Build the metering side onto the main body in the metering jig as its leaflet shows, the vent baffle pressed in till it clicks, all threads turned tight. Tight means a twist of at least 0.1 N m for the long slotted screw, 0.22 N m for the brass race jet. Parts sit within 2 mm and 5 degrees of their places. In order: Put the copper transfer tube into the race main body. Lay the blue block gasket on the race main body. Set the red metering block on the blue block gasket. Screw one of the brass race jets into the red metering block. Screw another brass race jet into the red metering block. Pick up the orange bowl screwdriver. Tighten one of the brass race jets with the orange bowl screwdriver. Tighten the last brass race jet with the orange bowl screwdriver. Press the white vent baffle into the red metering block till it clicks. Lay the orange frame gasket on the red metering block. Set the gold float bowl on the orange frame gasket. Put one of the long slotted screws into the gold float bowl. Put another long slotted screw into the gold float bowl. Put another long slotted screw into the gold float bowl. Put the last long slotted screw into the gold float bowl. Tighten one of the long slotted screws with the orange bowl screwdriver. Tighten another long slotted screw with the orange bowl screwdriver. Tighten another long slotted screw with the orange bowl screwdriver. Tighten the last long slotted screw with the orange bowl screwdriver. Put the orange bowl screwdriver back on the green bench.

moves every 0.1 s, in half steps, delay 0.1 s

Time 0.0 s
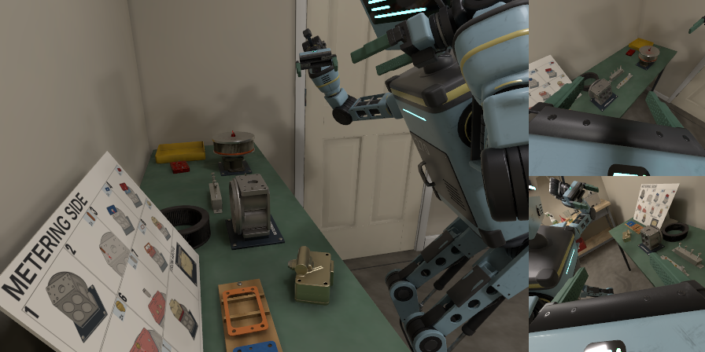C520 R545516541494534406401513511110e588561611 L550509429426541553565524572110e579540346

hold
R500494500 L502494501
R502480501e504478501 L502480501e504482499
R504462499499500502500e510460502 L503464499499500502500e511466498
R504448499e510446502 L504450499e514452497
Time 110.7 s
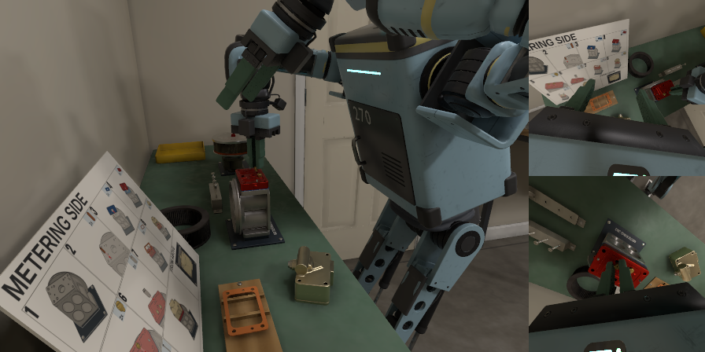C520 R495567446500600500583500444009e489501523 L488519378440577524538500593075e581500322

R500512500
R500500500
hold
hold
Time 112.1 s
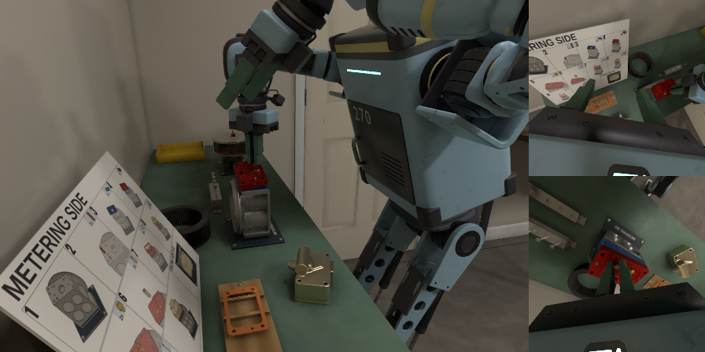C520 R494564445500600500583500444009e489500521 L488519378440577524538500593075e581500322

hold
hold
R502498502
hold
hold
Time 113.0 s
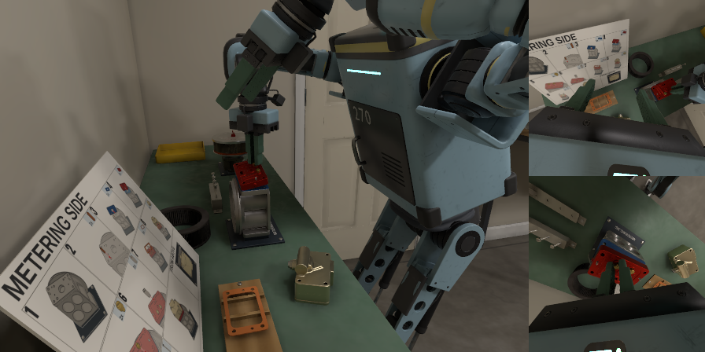C520 R494564445500600500583500444009e489500522 L488519378440577524538500593075e581500322

R502504502
hold
R500502502
R500502500
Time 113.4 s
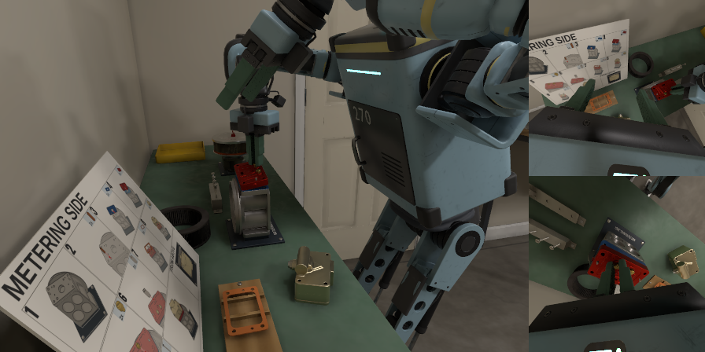C520 R494565445500600500583500444009e489500522 L488519378440577524538500593075e581500322

hold
R500500500
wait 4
R500502502
R502504502
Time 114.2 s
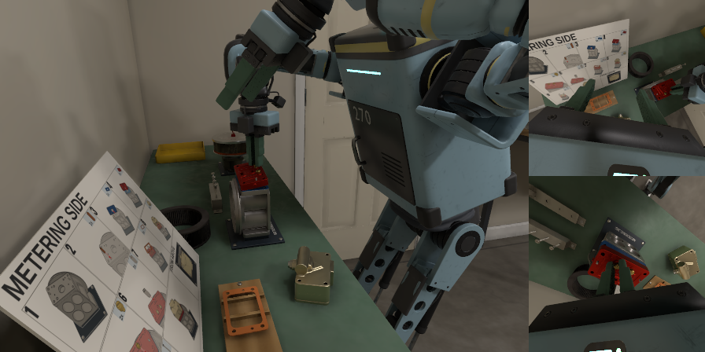C520 R494565445500600500583500444009e489500523 L488519378440577524538500593075e581500322

R502504502
R502502502
R502504502
R502504502
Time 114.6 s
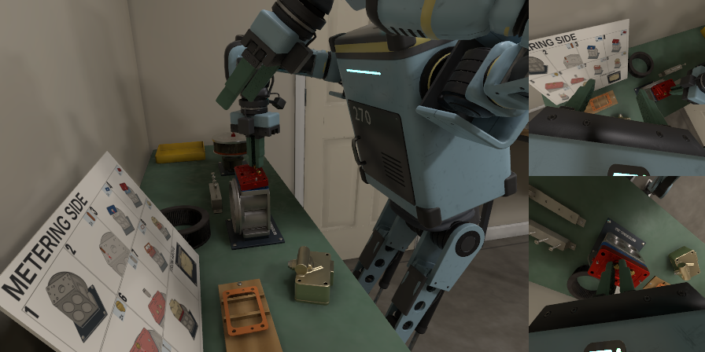C520 R494566446500600500583500444009e489501523 L488519378440577524538500593075e581500322

R500504502
R500504502
R502504502
R502504502
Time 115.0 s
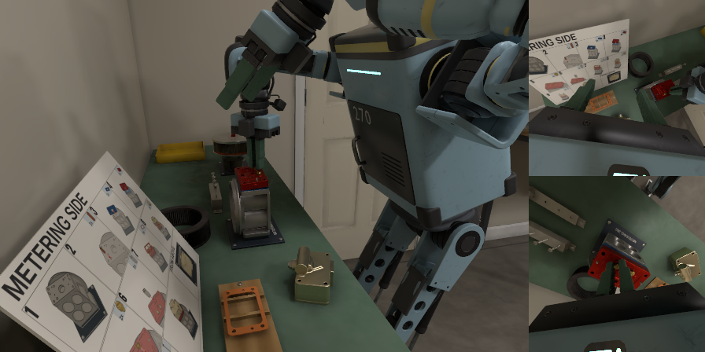C520 R494568446500600500583500444009e489501523 L488519378440577524538500593075e581500322

hold
R500502500
R502504500
R502504500
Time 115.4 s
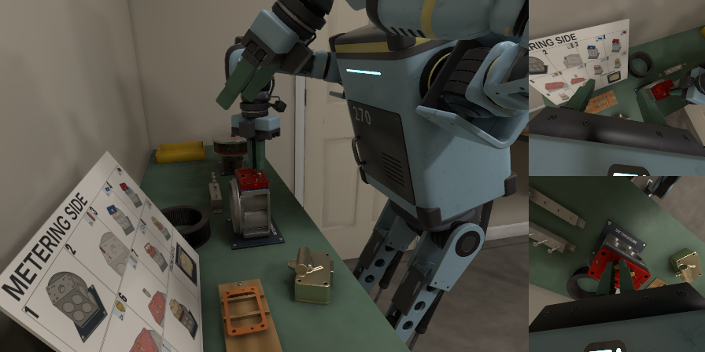C520 R495568446500600500583500444009e489502523 L488519378440577524538500593075e581500322

R500504500
R500504500
R500508500
hold
R500498500
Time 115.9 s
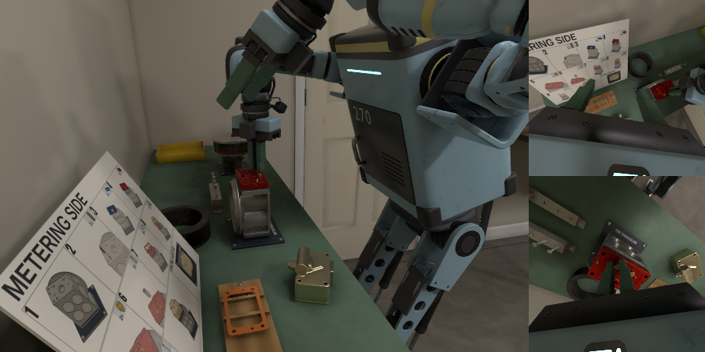C520 R495569447500600500583500444009e489502523 L488519378440577524538500593075e581500322

hold
hold
hold
hold
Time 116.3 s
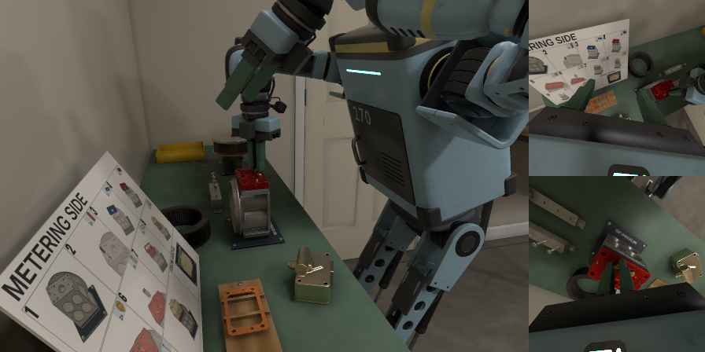C520 R495569447500600500583500444009e489502523 L488519378440577524538500593075e581500322

hold
R500500500500500500510
R500500500500500500508
hold
hold
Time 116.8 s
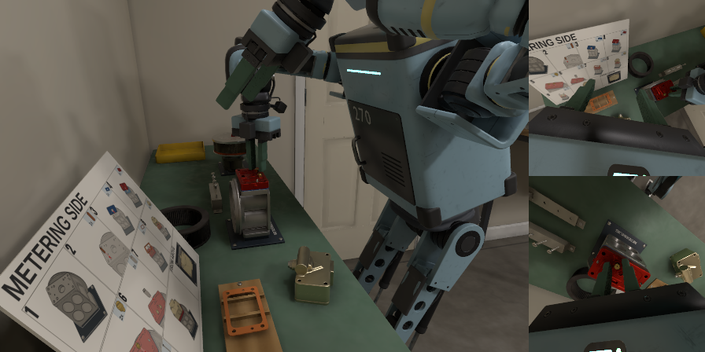C520 R495569447500600500583500444017e489502523 L488519378440577524538500593075e581500322

R500502500
R500504500
R500506500500500500483
hold
hold
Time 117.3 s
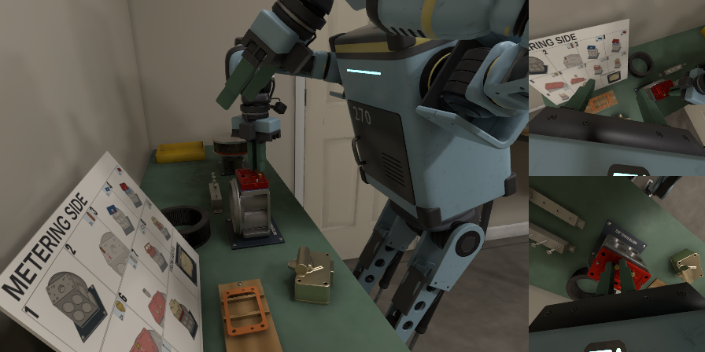C520 R495569447500600500583500444010e489502523 L488519378440577524538500593075e581500322

hold
R500502500500514500500
R500502500500556500500
R500502500500594500500
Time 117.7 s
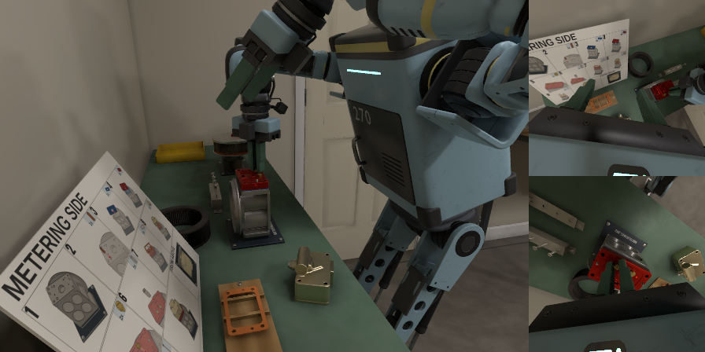C520 R495569446500600500572500430010e489502523 L488519378440577524538500593075e581500322

R500502500500610500500e502486496
R500502500500612500500
R500502500500612500500
R500502502500612500500e504486496
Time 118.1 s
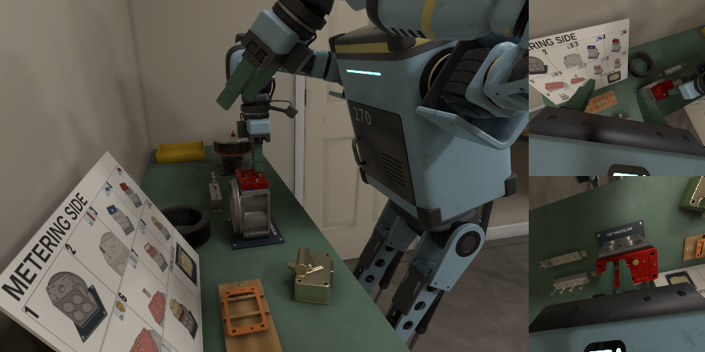C520 R495569446500600500497500400010e489500523 L488519378440577524538500593075e580500322

R500502502500612498500
R500502502500612498500
R500500502502612500500e504482494
R500500502502612500500
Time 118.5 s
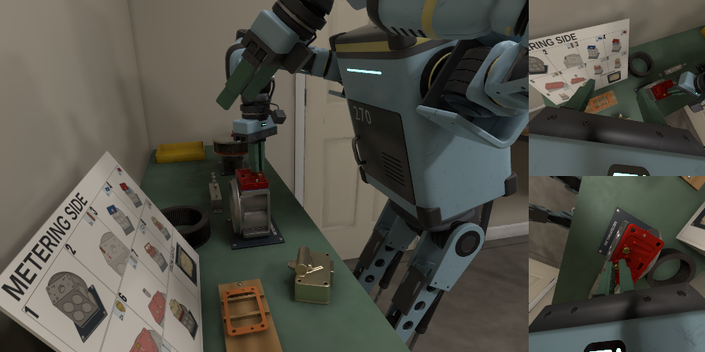C520 R495569446500600499423500436010e490496522 L488519378440577524538500593075e581500322

R500500502502614500500
R502500502500614498500e506478494
R502500502500612498500
R502500502502612500500
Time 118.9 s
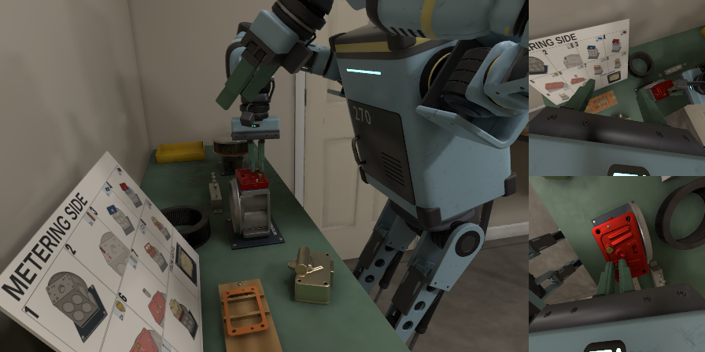C520 R494570446500600499401500516010e491492521 L488519378440577524538500593075e581500322

R504500502502612500500
R504500502500612498500e508476493
R504500502500610498500
R504500502500610498500
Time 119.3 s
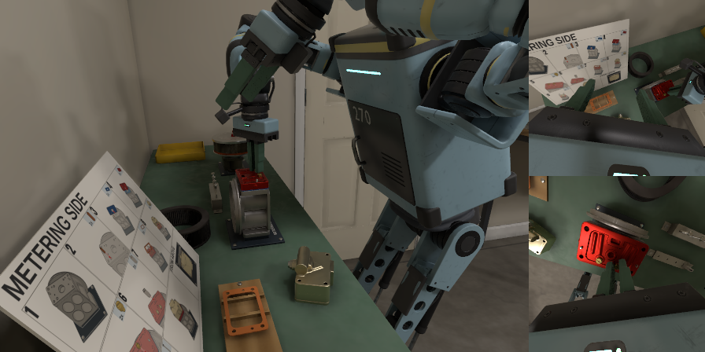C520 R494570446500600500446500584010e493487519 L488519378441577524538500593075e580500322

R504498500500612498500
R504498500500612498500
R504498498500612498500e515470485
R504498498500612498500
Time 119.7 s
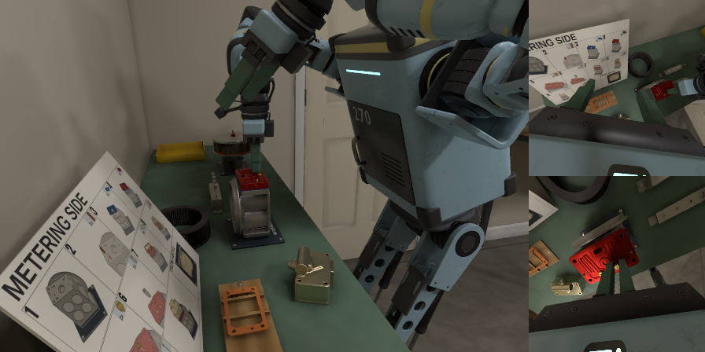C520 R494570447500600500526500596010e495482517 L488519378440577524538500593075e581500322

R504498498500612498500
R504498498500598498500
R504498496500556500500
hold
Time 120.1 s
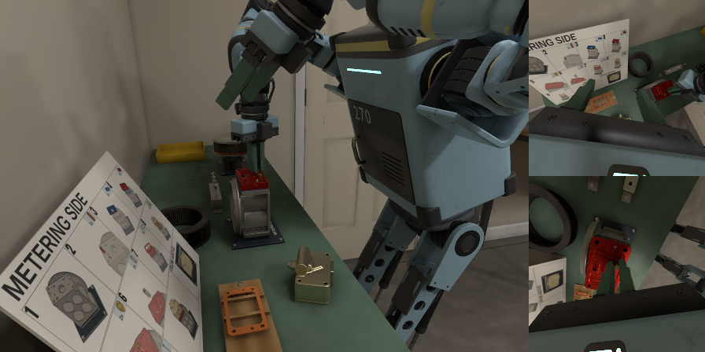C520 R494570447500600501580500560010e498477514 L488519378440577524538500593075e581500322

R504498496498502500500
hold
hold
R500500500500500500500
hold
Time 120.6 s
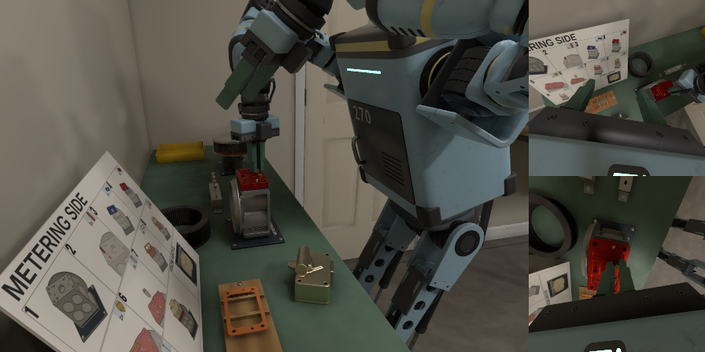C520 R494570447499600500581500558010e498477514 L488519378440577524538500593075e581500322

hold
hold
R502500498500500500510
hold
R500500500
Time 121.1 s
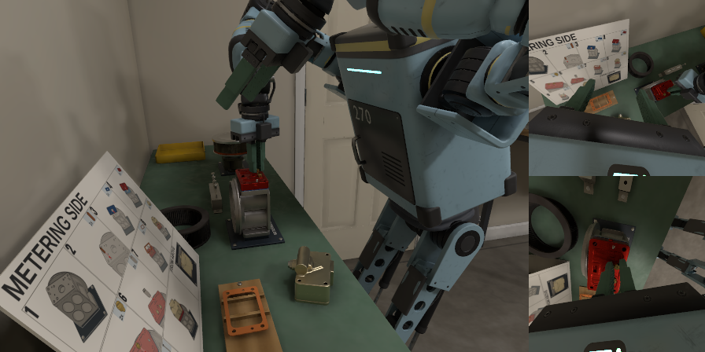C520 R495570447500600500581500558020e498477514 L488519378440577524538500593075e581500322

hold
R500500500500490500500e494508506
R502500498500450498500e481534521
R502500498500410498500
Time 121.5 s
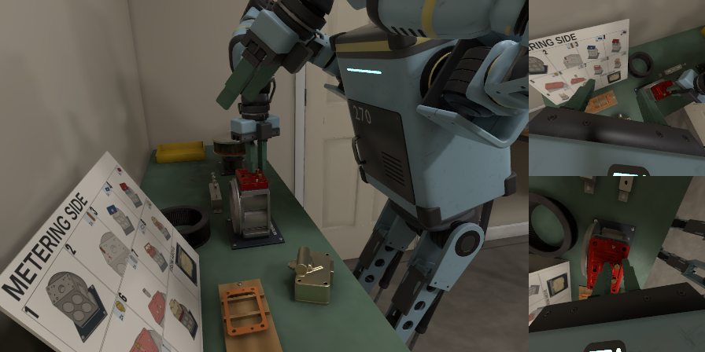C520 R495570447500600500577500564020e496481516 L488519378440577524538500593075e580500322

R498498500500394500500
R500500500500388502500
R502500500500388500500
R502500500500388500500
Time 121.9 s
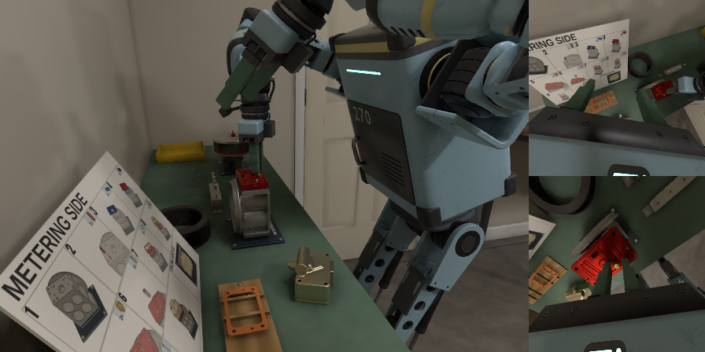C520 R495570446500600500507500600020e493487519 L488519378440577524538500593075e581500322

R500500500500388500500
R500500502500388500500e494518508
R500502500500388500500
R500502500500388500500
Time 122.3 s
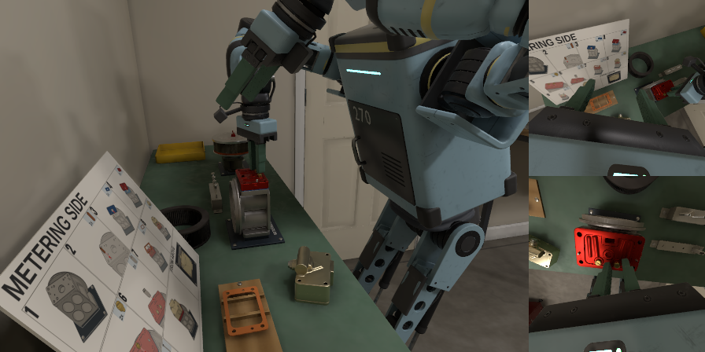C520 R495569446500600500430500572020e491492520 L488518378440577524538500593075e581500322

R500502500500388500500
R500500500498388500500e496516506
R500500502498388500500
R500500502500388500500
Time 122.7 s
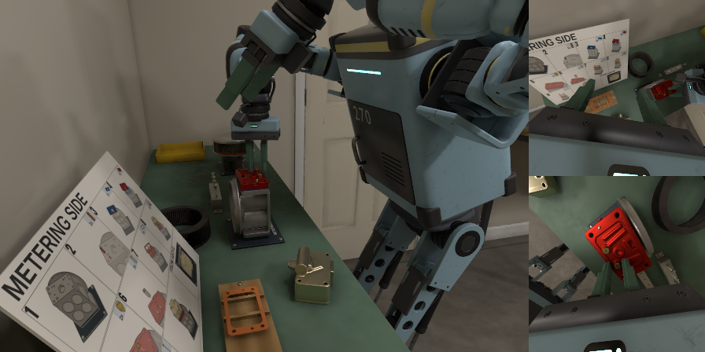C520 R495569446500600500400500495020e490496522 L488518378440577524538500593075e581500322

R500502500500388500500e498512500
R500500500500390500500
R500500500500388500500
R500502500500388500500
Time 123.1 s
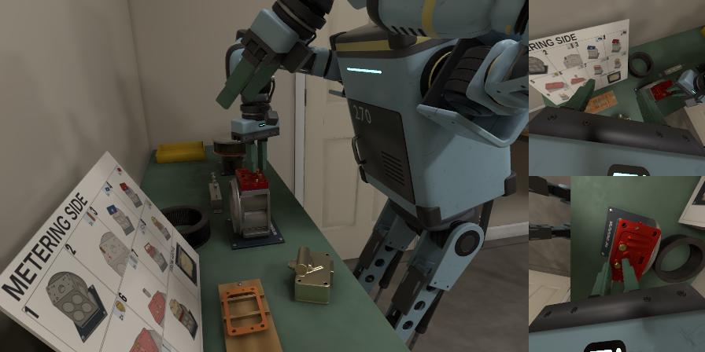C520 R495570446500600500437500423020e489499522 L488519378440577524538500593075e581500322

R500500500500388500500
R500500500500388500500e498508502
R500500500500388500500
R500500500500388500500
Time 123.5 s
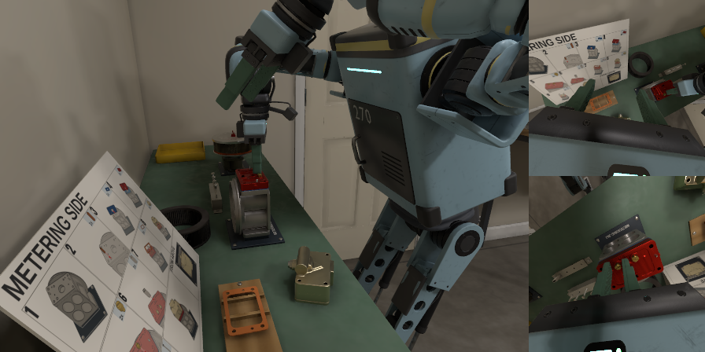C520 R495570446500600500516500401020e489502523 L488519378440577524538500593075e581500322

R500500500500388500500
R500500500500396500480e500504502
R500500500500434500500
R500500500500476500500
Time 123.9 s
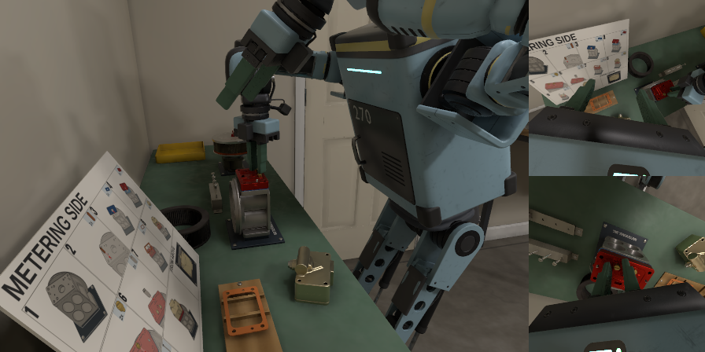C520 R495569446500600500581500441013e489503523 L488518378440577524538500593075e581500322

hold
R500502500500508500500
R500502500500548500500
R500502500500590500500
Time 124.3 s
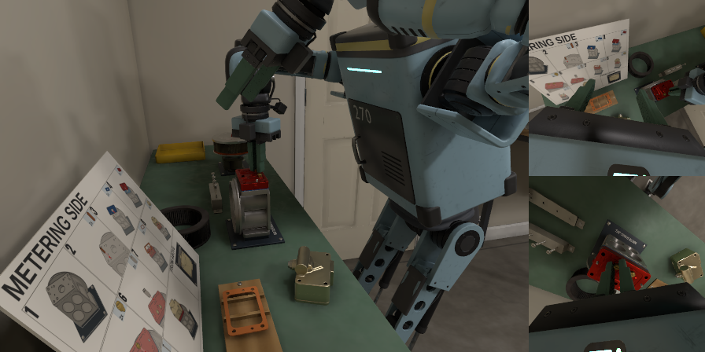C520 R495569446500600500580500439010e489503523 L488519378440577524538500593075e581500322

R500500500500610500500
R500500502500612500500e502486498
R500500502500612500500
R500500500500612500500
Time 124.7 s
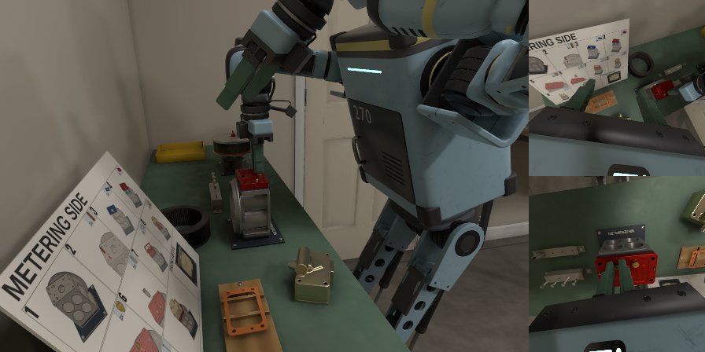C520 R495569446500600500511500401010e489501523 L488519378440577524538500593075e581500322

R500500502500612500500e502486496
R500500502500612500500
R500500502502612498500
R500500502502612498500e504482496
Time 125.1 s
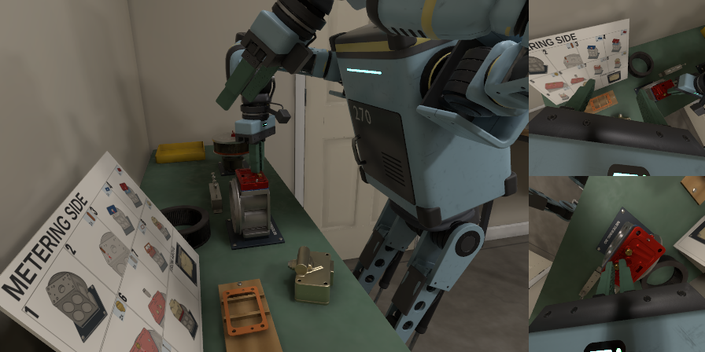C520 R495570446500600499433499426010e489499522 L488519377440577524538500593075e581500322

R502500502500612500500
R502500504502612500500
R502500504502612500500
R502500504502612500500e506480494
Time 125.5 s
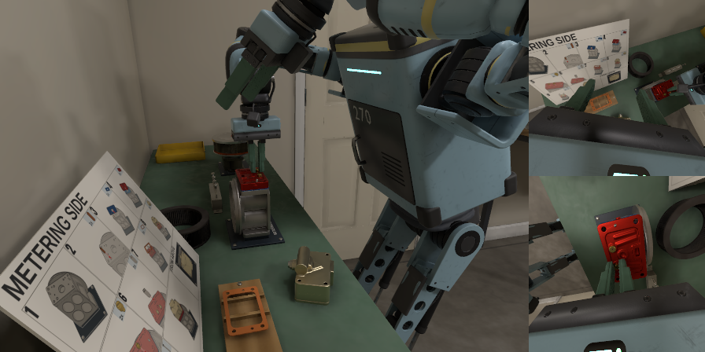C520 R495570446500600500400500500010e490495521 L488519377440577524538500593075e581500322

R504500502500612498500
R504498502500612498500
R504498502502612498500e506478492
R504498502502612498500
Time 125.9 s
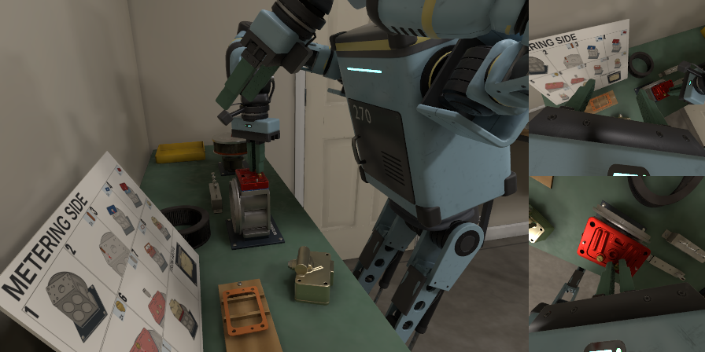C520 R494570446500600499434500575010e492491520 L487519378441577524538500593075e581500322

R504498502500612498500
R504498500500612500500
R504498500500610498500e513470487
R504498498500612498500
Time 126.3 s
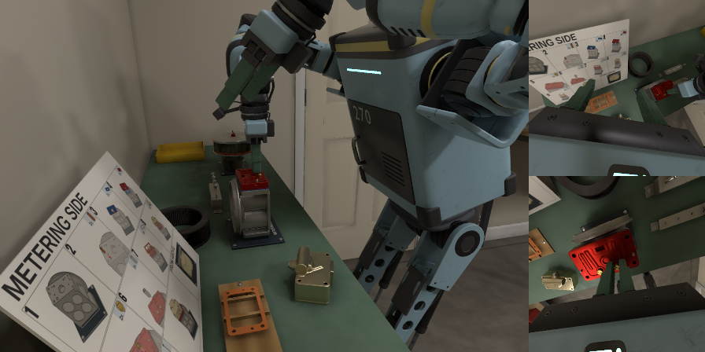C520 R494570446499600500512500599010e493486519 L488519378440577524538500593075e581500322

R504498498500612498500
R504496498500604500500
R504496498500564500500
R504496496500524500500
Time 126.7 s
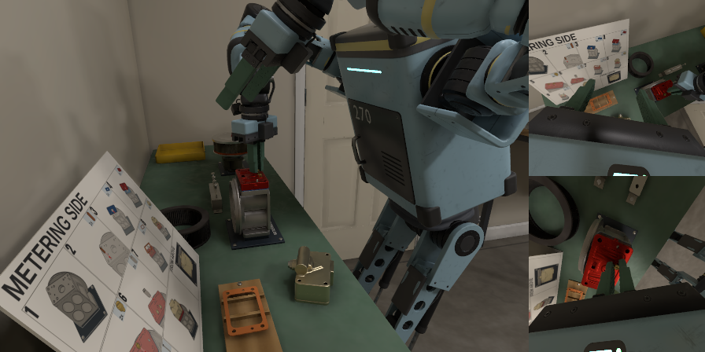C520 R494570447499600500578500562010e496481516 L488519378440577524538500593075e581500322

hold
hold
R502498496498498498510
hold
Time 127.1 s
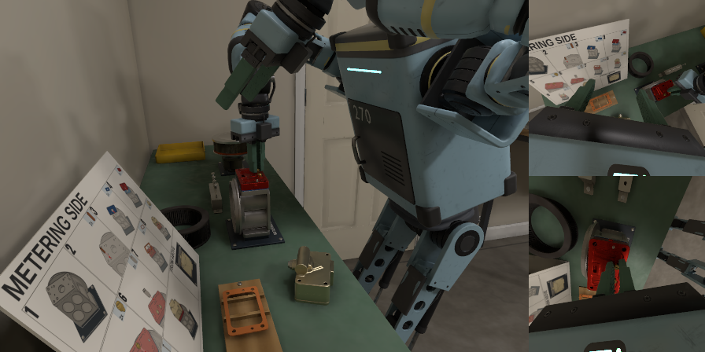C520 R494570447499600501581500558010e496481516 L488519378440577524538500593075e581500322

hold
hold
R500500500500492500500
R500500500500452500500
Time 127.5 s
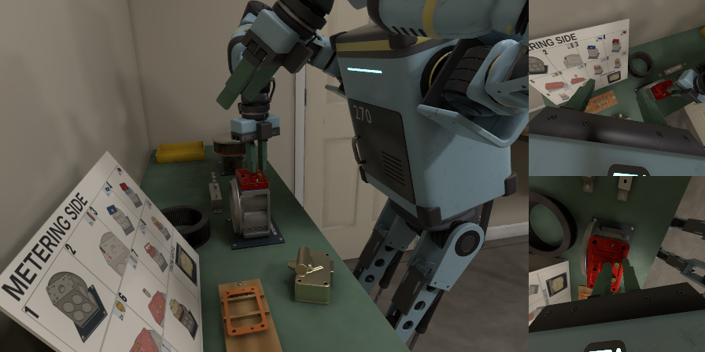C520 R495570446500600500581500559020e496481516 L488519378440577524538500593075e581500322

R502500500500410500500
R500502502500392500500
R500502502500388500500
R500500500498388500500e491520509
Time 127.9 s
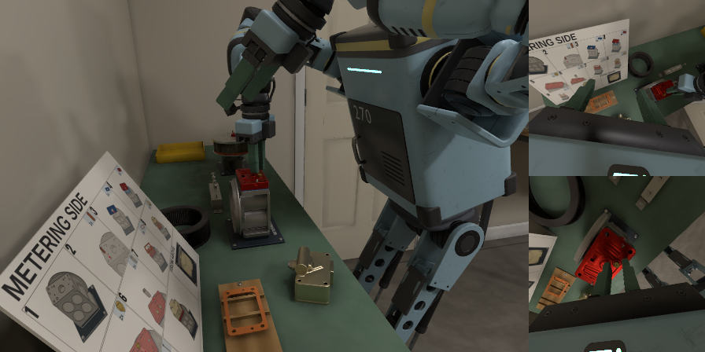C520 R495570446500600500528500596020e493487519 L488519378440577524538500593075e581500322

R500500500498388500500
R500500500500388502500
R500500500500388502500
R500500500500388500500
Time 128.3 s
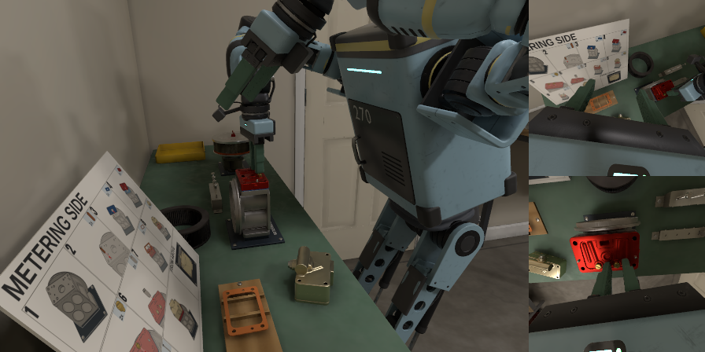C520 R495569446500600500447500585020e491491520 L488519378440577524538500593075e581500322

R500502500500388500500e496514504
R500500500500388500500
R502500500500388500500
R500502502500390500500
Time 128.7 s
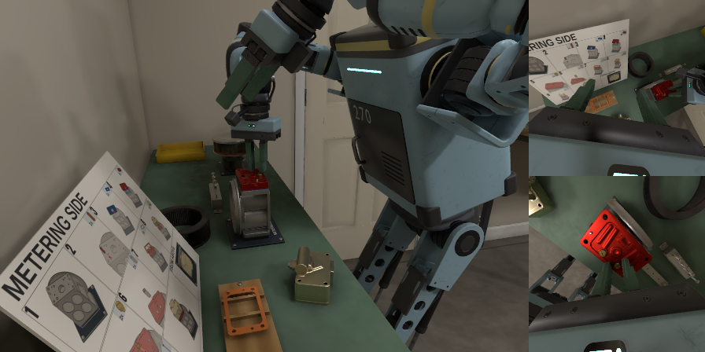C520 R495569446500600500401500516020e490495521 L488519378440577524538500593075e581500322

R500502502500388500500
R500500500500388500500
R500500500500388500500e498510502
R500500500500388500500
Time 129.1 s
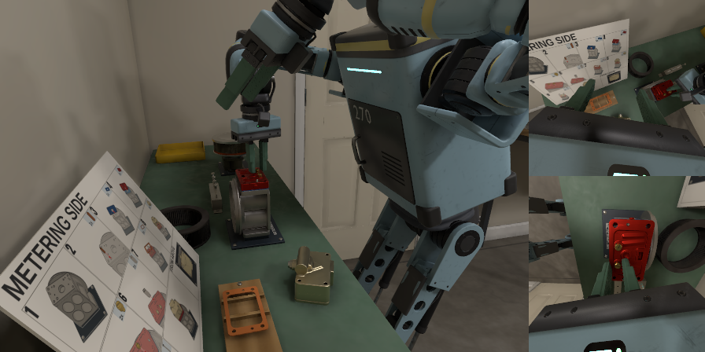C520 R495570446500600500422500437020e489499522 L488519378440577524538500593075e581500322

R500500500500388500500
R500500500500388500500
R500500500500388500500e498508502
R500500500500388500500
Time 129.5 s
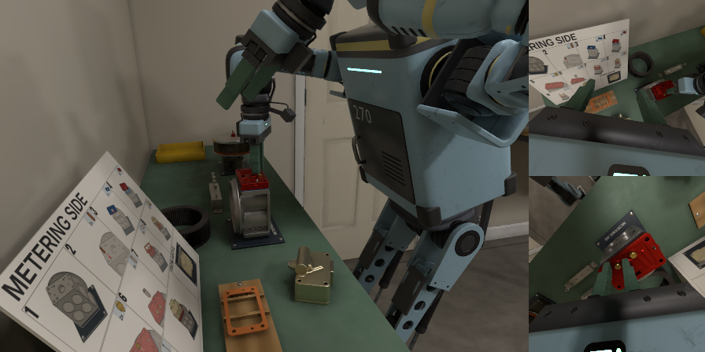C520 R495569446500600500495500400020e489502523 L488519378440577524538500593075e581500322

R500500500500388500500
R500500500500388500500
R500502500500396500480e498508502
R500500500500434500500
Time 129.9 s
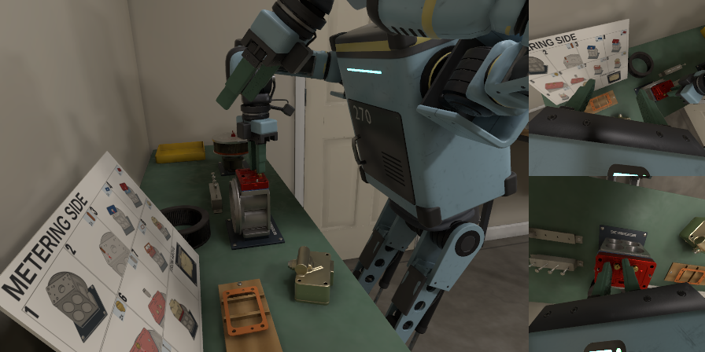C520 R495570446500600500571500429020e488504523 L488519378440577524538500593075e581500322

R500500500
hold
R500498500500508500500
R500498500500546500500
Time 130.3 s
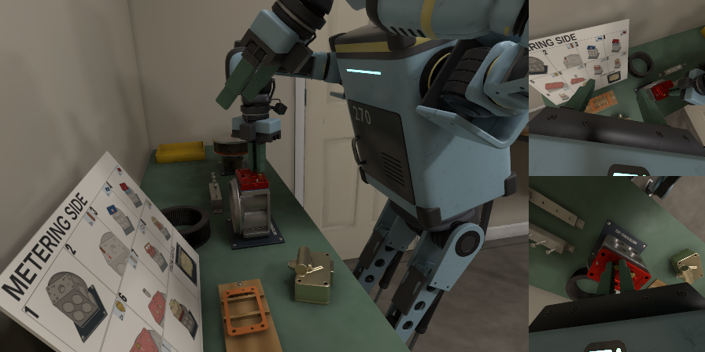C520 R495570446500600500583500444010e488504523 L488518378440577524538500593075e581500322

R500498500500588500500
R500498500500608500500e502488498
R500500500500612500500
R500498500500612500500e504484498
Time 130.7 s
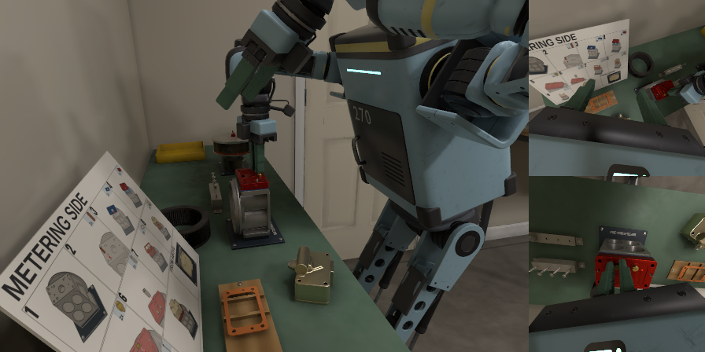C520 R495570446500600500532500405010e489502523 L488519378440577524538500593075e581500322

R500498500500614500500
R500498502500614500500
R502500502500612500500e502486498
R502498502500612500500
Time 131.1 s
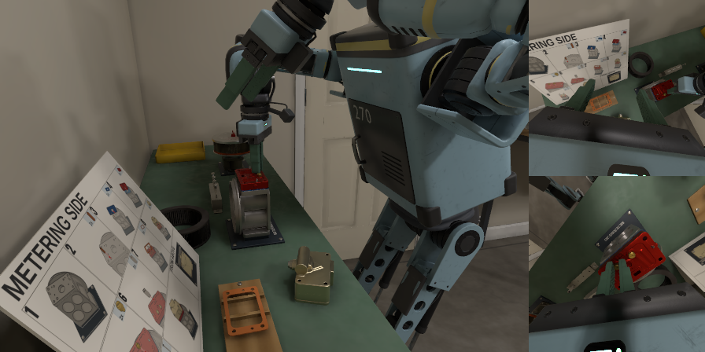C520 R495570446500600500450499413010e489499522 L488519377440577524538500593075e581500322

R502498502500612498500
R502498502500612498500e504482496
R502498502502612498500
R502498502502612500500
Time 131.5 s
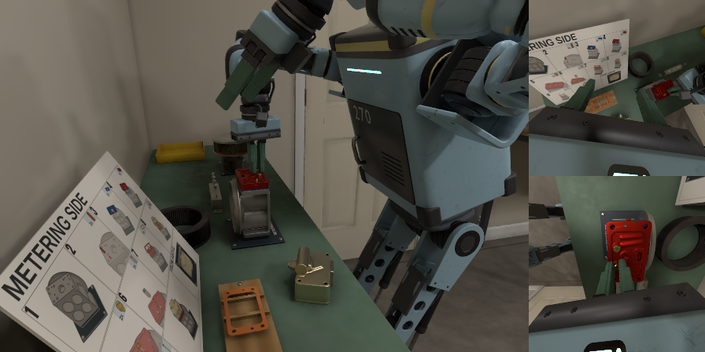C520 R495570446500600499402500480010e490496522 L488519378440577524538500593075e581500322

R504498502502612500500
R504498502500612498500e506478496
R504498502500612498500
R504496502500612498500
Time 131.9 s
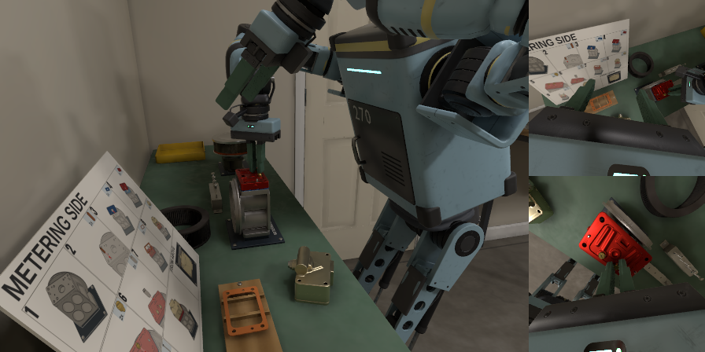C520 R494570446500600499420500560010e491492521 L487519378440577524538500593075e581500322

R504496502502612498500
R504496500502610498500
R506498500500610500500e511472491
R506498500500612500500
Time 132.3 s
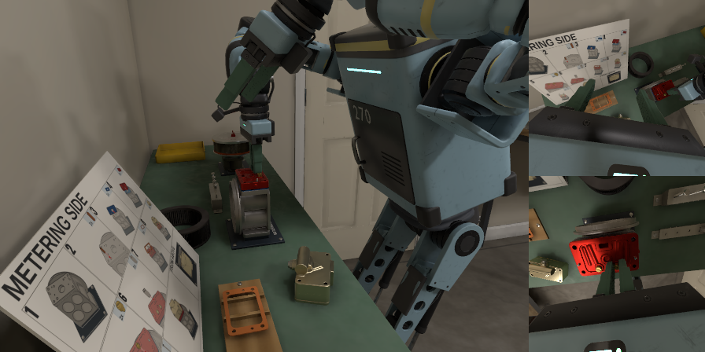C520 R494570446500600500491500600010e493488519 L487519378440577524538500593075e581500322

R504496500500612498500
R504496498500612498500
R504496498500604498500
R504496498498564500500e511478491
